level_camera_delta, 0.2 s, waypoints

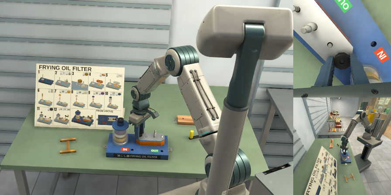R 7 978 1220, 0 100 -1, -58 -1 -82, 27. Base. Camera 1060, 2 54 84, 100 -4 0

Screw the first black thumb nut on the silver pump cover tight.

R500500500500483500516 B500500500
